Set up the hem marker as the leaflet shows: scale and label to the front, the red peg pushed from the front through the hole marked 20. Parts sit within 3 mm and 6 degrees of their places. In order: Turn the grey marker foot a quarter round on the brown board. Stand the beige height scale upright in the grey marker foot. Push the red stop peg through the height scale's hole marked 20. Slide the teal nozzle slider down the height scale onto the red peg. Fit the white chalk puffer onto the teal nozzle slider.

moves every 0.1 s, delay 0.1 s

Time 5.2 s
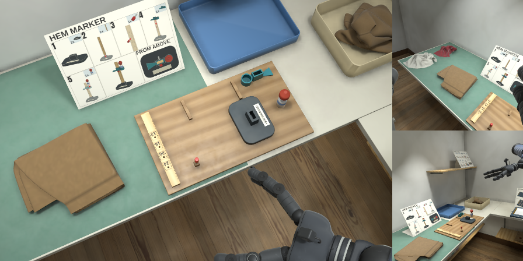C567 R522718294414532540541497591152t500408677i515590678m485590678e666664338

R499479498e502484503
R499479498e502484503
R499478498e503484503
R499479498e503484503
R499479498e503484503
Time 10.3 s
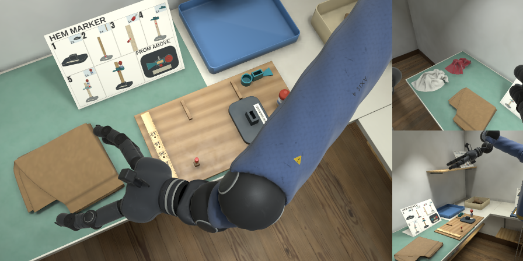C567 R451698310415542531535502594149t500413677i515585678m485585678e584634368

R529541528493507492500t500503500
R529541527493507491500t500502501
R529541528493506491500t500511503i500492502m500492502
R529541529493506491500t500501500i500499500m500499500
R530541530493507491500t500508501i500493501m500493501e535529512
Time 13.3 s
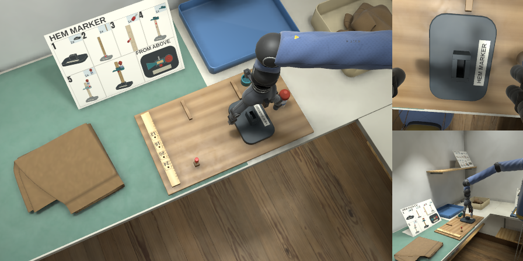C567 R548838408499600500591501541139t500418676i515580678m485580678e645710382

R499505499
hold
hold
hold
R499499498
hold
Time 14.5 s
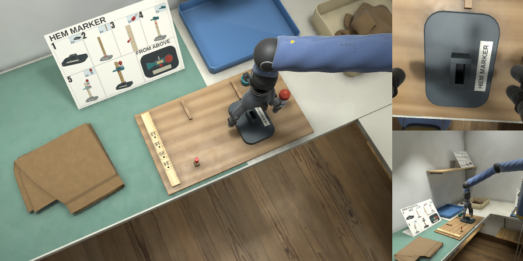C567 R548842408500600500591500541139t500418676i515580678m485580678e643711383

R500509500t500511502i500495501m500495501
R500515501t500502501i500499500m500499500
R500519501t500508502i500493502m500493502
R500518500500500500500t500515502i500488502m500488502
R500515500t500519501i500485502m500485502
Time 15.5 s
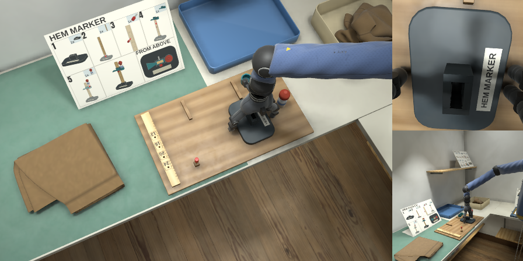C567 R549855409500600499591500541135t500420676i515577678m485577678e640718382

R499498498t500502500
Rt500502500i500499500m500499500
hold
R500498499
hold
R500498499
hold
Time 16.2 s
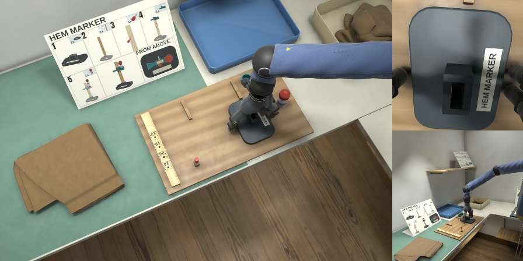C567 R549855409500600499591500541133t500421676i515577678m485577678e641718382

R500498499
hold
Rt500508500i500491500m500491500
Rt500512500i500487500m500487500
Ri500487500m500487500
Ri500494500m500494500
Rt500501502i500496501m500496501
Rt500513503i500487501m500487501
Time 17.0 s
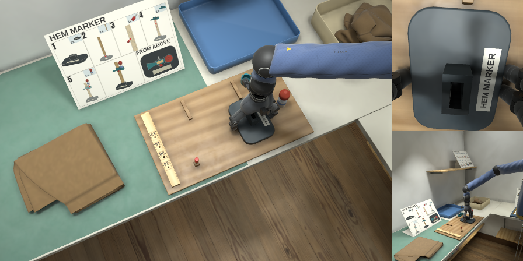C567 R549855409500600499591500541116t500429676i515568678m485567678e641718382

Rt500526502i500478501m500478501
Rt500530501i500476501m500476501
Rt500532499i500473499m500473499
hold
Ri500473499
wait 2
R499496499
R499494498500501500500
R497493497501507500500
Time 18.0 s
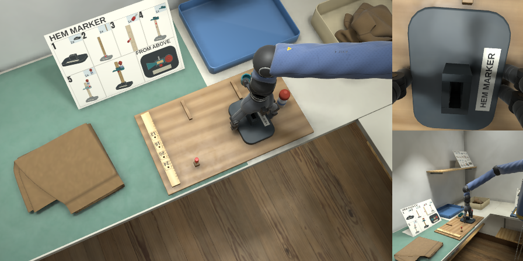C567 R549854409500600499591501541113t500430677i515566678m485566678e641718382

R496493495501514499500
R495493494500521499500
R494493494500526500500
R494493494501527499500
R495493494501526499500
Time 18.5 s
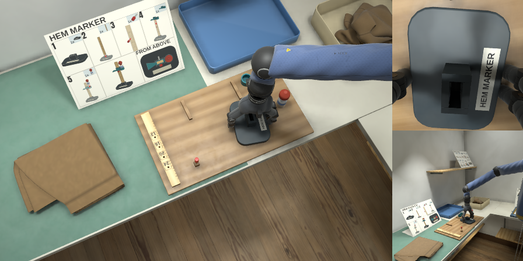C567 R547854407499600499599501513113t500430677i515566678m485566678e642721382

R495493495501526499500e497504500
R497493496500526499500e497504500
R497493498500526499500e499505499
R499493499501526500500e500506499
R500494499501526499500
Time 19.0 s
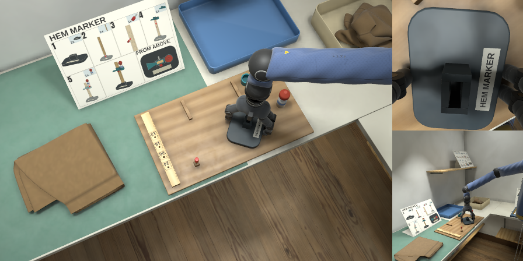C567 R545854405500600500594500465113t500430677i515566678m485566678e642725381

R500493499500526499500
R500493499500526500500
R499494499500526500500
R499494499500524499500
R500493499500521499500
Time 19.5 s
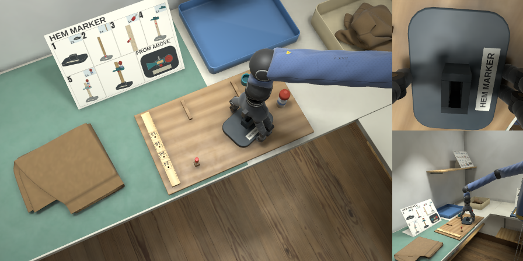C567 R545854405499600501565501424113t500430677i515566678m485566678e643729380

R500493499500517500500
R500494499500513500500
R500496498500507499500
R500498498
hold
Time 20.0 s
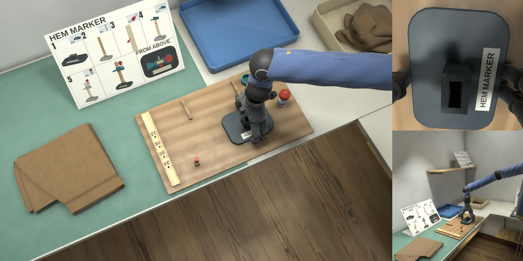C567 R546854405500600501542501409113t500429677i515565678m485565678e644731379

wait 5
Rt500523500i500478501m500478501
Rt500512503i500489503m500489503
Rt500495503i500507504m500507504
Rt500483501i500517502m500517502
R500499499500501500500t500482499i500524498m500524498
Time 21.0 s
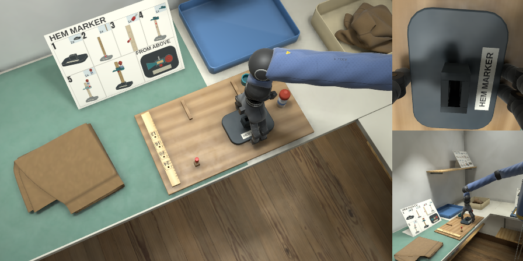C567 R546854405500600501542501409119t500426679i515568681m485568681e643731379

Rt500487498i500518497m500518497
Rt500495499i500511497m500511497
R499498498t500497499i500504499m500504499
Rt500497499
R499489498t500508500i500492500m500492500e501494501
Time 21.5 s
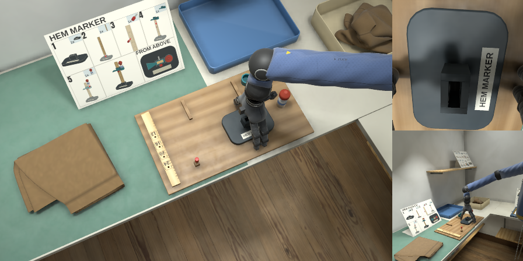C567 R546854405500600501541500409152t500408677i515591678m485591678e643731379

R499473498500499500500t500512500i500488500m500488500e501475505
R496457498501500499500t500512500i500489500m500489500e497463508
R490446497501503498500t500509499i500490499m500490499e492465508
R479450494500509495500t500507500i500489500m500489500e471466511
R465464492501515491500t500506500i500489500m500489500e442466514
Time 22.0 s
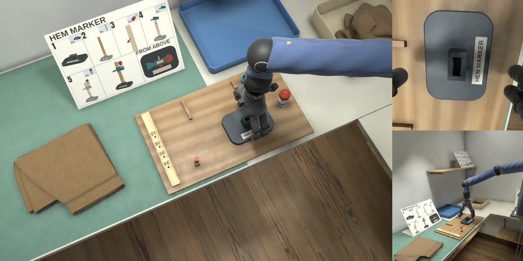C567 R543835404501600502538501408130t500423677i515575678m485575678e642718382

R455477490502519489500t500506500i500489500m500488500e425479512
R451484489502521489500t500506500i500489500m500489500e425490506
R452487489502521490500t500507500i500489500m500489500e422487502
R453489489502522491500t500508500i500489500m500488500e419479498
R451490489502524492500t500509500i500489500m500488500e418475493
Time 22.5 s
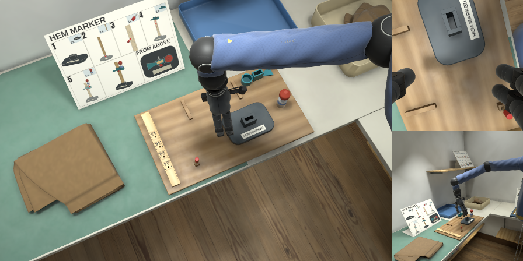C567 R519825399519598501502501400103t500432677i515559678m485558678e607706387

R450492489503525493500t500509499i500488498m500488497e420474488
R450495490503525495500t500509499i500488493m500488491e426477483
R450498490503525497500t500509500i500488488m500488486e432480480
R454500491504525499500t500509500i500487484m500489485e443485480
R457504492505525501500t500512494i500496492m500496492e455491482
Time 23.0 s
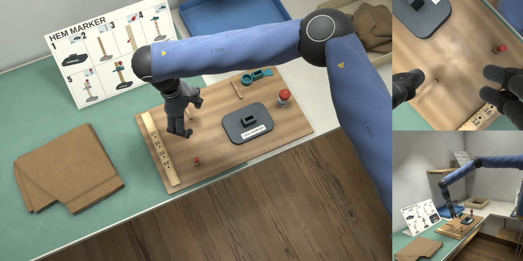C567 R492823394528596494456507411070t500446676i515539669m485538668e566692379

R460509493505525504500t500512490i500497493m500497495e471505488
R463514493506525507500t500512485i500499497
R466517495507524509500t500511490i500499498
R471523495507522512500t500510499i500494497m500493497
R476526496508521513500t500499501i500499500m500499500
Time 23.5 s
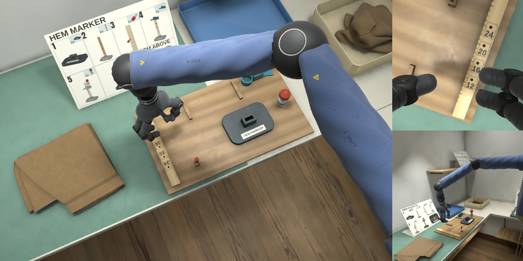C567 R471831391515599493419508442047t500464662i515534660m485533660e553695374

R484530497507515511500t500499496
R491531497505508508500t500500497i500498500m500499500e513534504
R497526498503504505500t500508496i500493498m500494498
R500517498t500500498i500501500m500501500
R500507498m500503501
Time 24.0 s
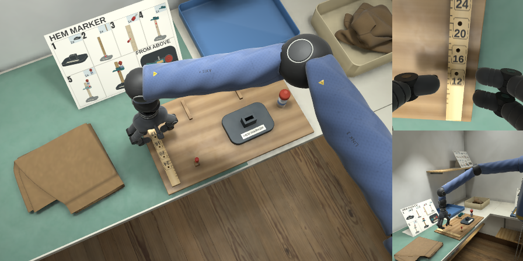C567 R464846390501600500408501460036t500469659i515528659m485528659e560711376

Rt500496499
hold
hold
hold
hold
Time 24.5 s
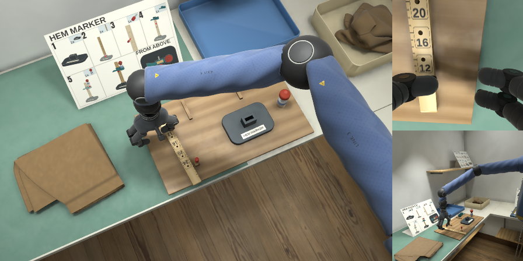C567 R464847390500600500409500460044t500465658i515533660m485532660e560712376

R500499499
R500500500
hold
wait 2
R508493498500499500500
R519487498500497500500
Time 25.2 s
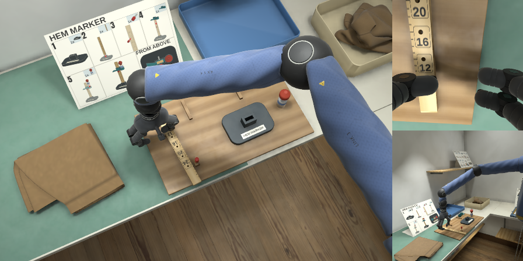C567 R465847391500600500409500460044t500465658i515533660m485532660e561712376

R530484499500496500500
R535487499499495500500
R525498499
R511511499e503507501
R502514498
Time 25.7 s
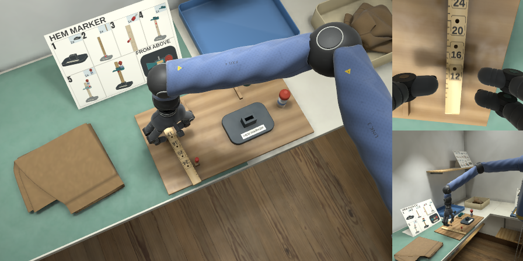C567 R479842391499600500411499454045t500465658i515533660m485533660e575707382

R499508499
hold
hold
hold
hold
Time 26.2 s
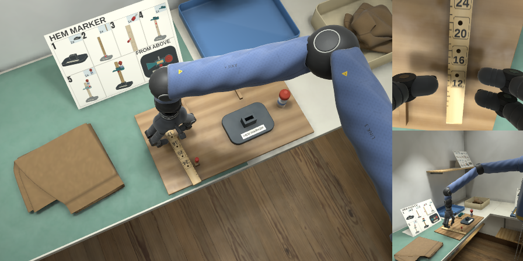C567 R479847391500600500411500454045t500465658i515533660m485533660e575709381

R499504498t500502500i500498500m500498500
R499510498501499500500t500500501
R500517498t500507498i500493498m500493498
R500520499t500502500i500499500m500499500
R500519499t500501500
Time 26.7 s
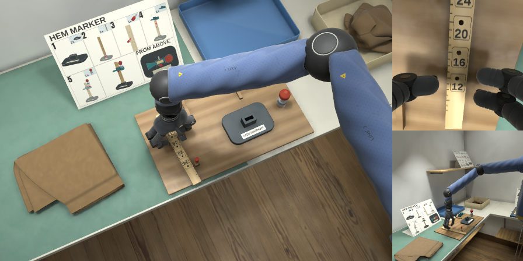C567 R479851390500600500412500453041t500467659i515530660m485530660e574712381

R500515499
R500511498
R500506499
R499501499e495501498
hold
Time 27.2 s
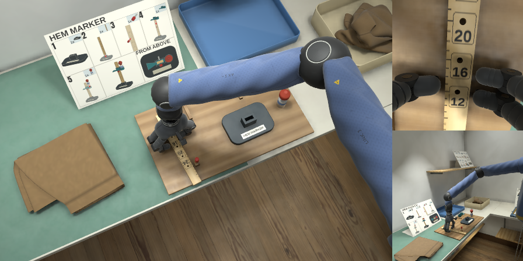C567 R480859391500600500412500453039t500468659i515530660m485530660e573718380

hold
R500500498
Rt500504500i500496500m500496500
Rt500508500i500493500m500493500
Rt500503499i500498500m500498500
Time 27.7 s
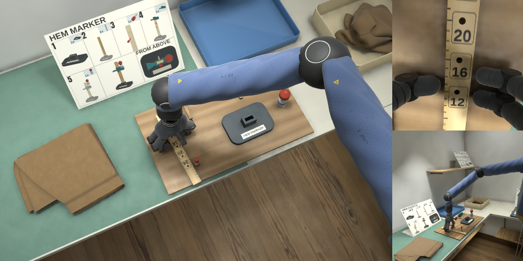C567 R479859391500600500412500453039t500468659i515530660m485530660e572717380

Rt500505498i500497499m500497499
Rt500506497i500496498m500496498
hold
Ri500496499m500496499
R500498499t500504499i500495499m500495499
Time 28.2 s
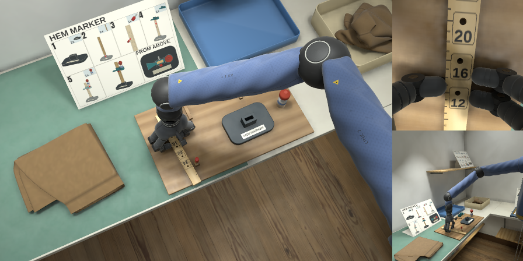C567 R479860390500600500412500453026t500476657i515525659m485524659e572717380

hold
Rt500505499m500495499
Ri500495499m500495499
R499495499t500506498
R499480499i500494498m500494498
R501463499500501500500
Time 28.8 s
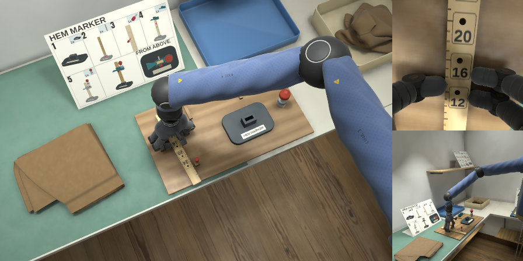C567 R479856390500600500412500453025t500476658i515524660m485524660e573715380

R506454501498505505500
R513458503495511510500e552484513
R519470505492516514500e564491512
R520484504491518516500e570506508
R521489505490519517500
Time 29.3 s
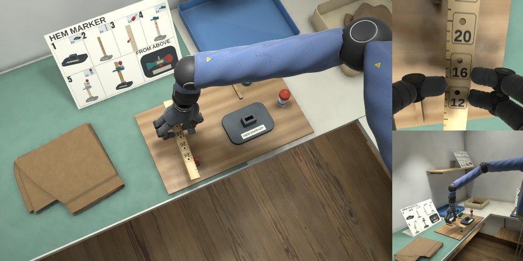C567 R485839392483598495406483471025t500476658i515524660m485523660e593707385

R521490504490519518500
R521489504491519518500
R521489503491519518500
R521489503491519518500
R522490504491520519500e570528479
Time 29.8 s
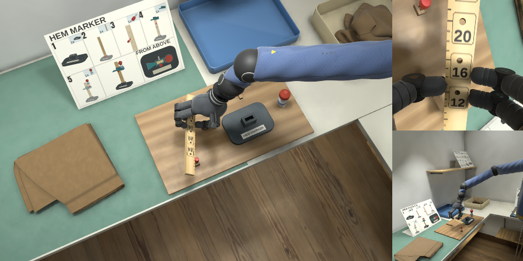C567 R496833395451587491413452509025t500476658i515524660m485523660e634718384

R521490504491520519500
R521490504491520519500
R521490503491520519500
R521490503491520519500
R521491503491520519500e548524468
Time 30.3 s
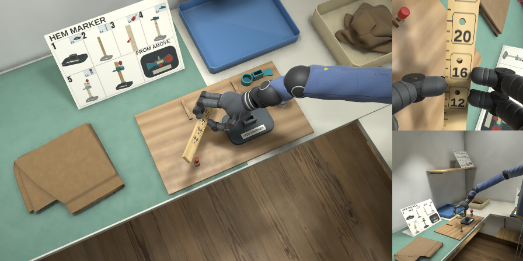C567 R506827397424565502443432546025t500476658i515524660m485523660e668732371

R521491503491520519500e542523468
R521491503492520519500e537524468
R520490503492520519500e532523469
R520490502492520519500e527524470
R520491502492520519500e522524472
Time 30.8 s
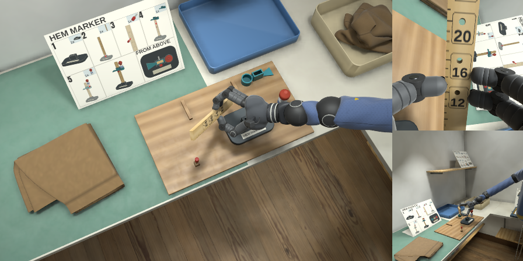C567 R517821400412540524488431571025t500476658i515524660m485523660e689743355

R519491502492520519500e517524475
R520491503492521519500e513525476
R519490502492521519500e508526478
R519491501492521519500
R518490502492521518500
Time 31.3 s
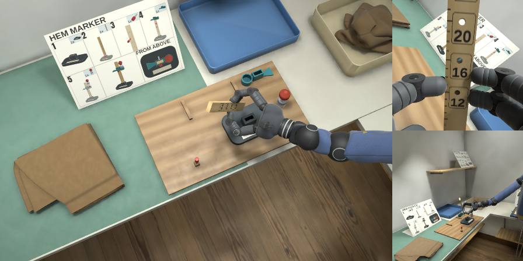C567 R528816403416517552537448577025t500476658i515524660m485523660e698754342

R518490502492521518500
R518490503493521518500
R518491502493521518500e488534486
R517490502492521518500e484534487
R516492502492521518500e481536486
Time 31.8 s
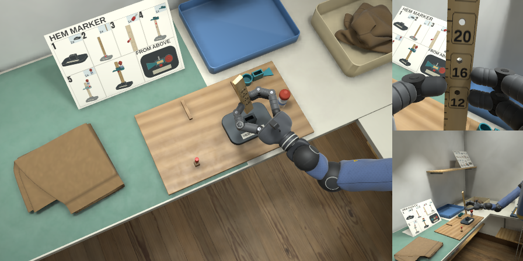C567 R539810406437503578575478562025t500476658i515524660m485523660e696769334

R514503502494518515500
R511517500495514511500
R506520499498508506500
R502516498500504502500
R500509499
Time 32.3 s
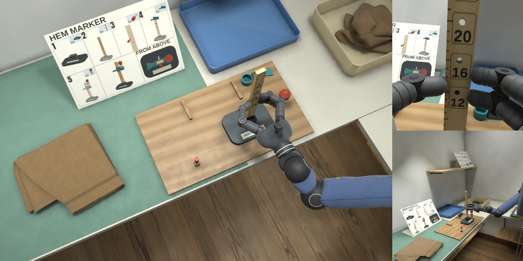C567 R545815407456501590590499544025t500476658i515524660m485523660e687785327

R500504499
hold
hold
hold
R499499498
R499500498
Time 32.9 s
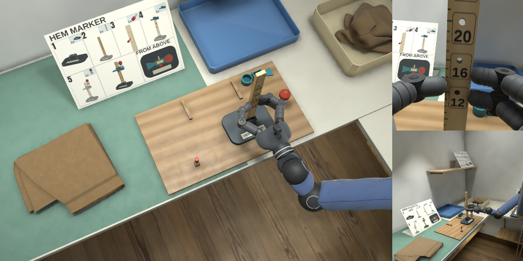C567 R545817407457500590590499543025t500476658i515524660m485523660e686787326

R499502497
R499503497
R499503498
R499502499
R499502499e501498503
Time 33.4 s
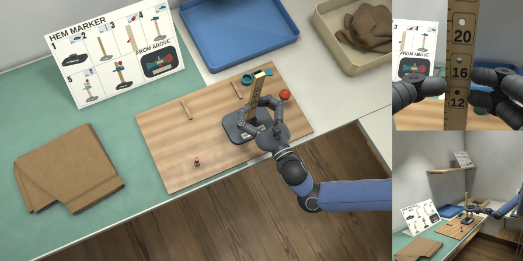C567 R545819407457500590590499543025t500476658i515524660m485523660e685788325

R500503498e501498503
R500504499
R499503499
R499503498
R499503498
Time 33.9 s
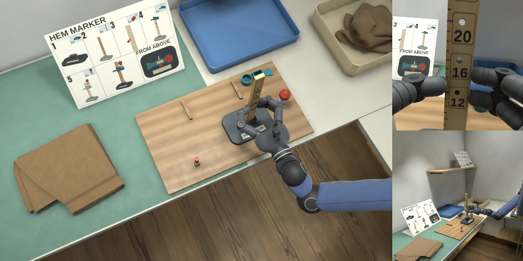C567 R545821407457500590590499543025t500476658i515524660m485523660e685788326

R499503498
R499504498
R499504498500500499500
R499504499
R499504499
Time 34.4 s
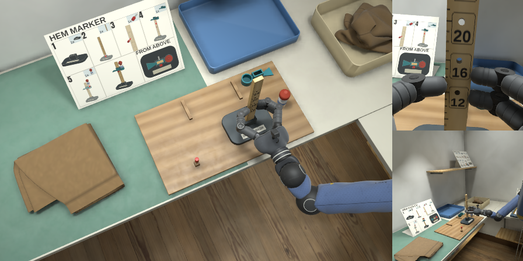C567 R545824406457501590590499543025t500476658i515523659m485523660e684790325

R499504498500500499500
R499503498
R499503498
R499504498
R499504498
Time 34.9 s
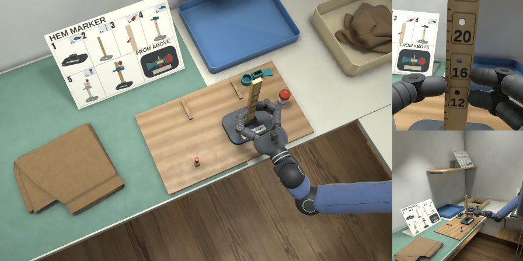C567 R544827406457501590590498543025t500476658i515523659m485523660e683791324

R499502499
hold
hold
R499499498
Rt500501504i500501505m500499503
Rt500480518i500522517m500522517
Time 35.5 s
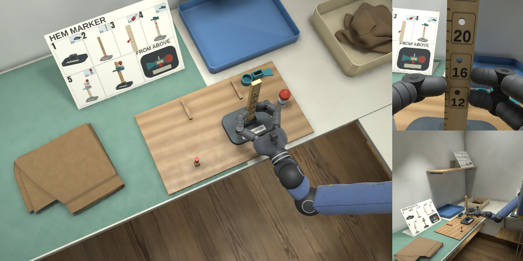C567 R544828406457501590590498543025t500476658i515523659m485524660e683791324

Rt500451522i500549521m500549521
Rt500441515i500559513m500560514
Rt500452502i500542503m500542503
hold
Rt500489497i500510498m500510498
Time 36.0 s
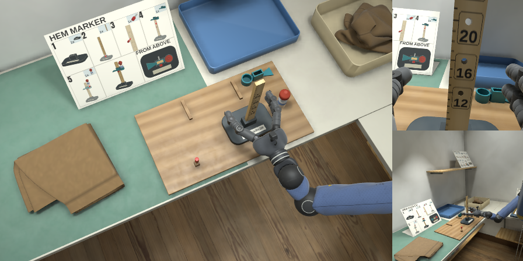C567 R544828406457501590590498543139t500419680i515580680m485581681e683791324

R500499499
hold
R500498498t500502500i500498500m500498500
R506498485t500511500i500489500m500489500e507497497
R513498469501499499500t500511500i500489500m500488500e514496490
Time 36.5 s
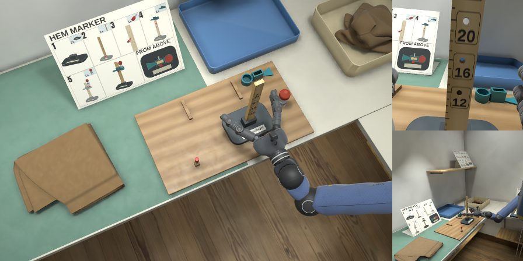C567 R544828406457501590590498543152t500409677i515590678m485590679e683791324

R508497461503495495500t500510499i500490499m500490499e519491491
R496498461504489490500t500508499i500490499m500490499
R484499471506484485500t500507499i500490499m500490499
R477499482507481483500t500506500i500489500m500489500
R476498488506480482500t500506500i500488500m500488500
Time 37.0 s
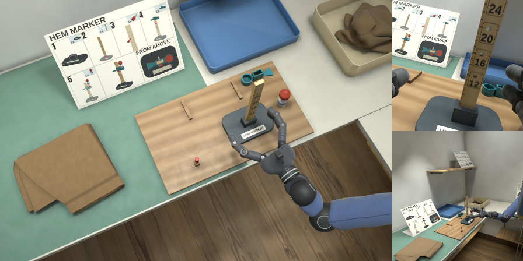C567 R545828389445504583582483555124t500425677i515572678m485572678e692785322

R479498490506480481500t500507500i500487500m500488500e516460523
R480497491506479481500t500508500i500488500m500488500e515457524
R481497491506479481500t500508500i500488500m500488500e513458523
R483497491506479481500t500509500i500488500m500488500e511459522
R483497493506479481500t500509500i500488500m500488500e507460522
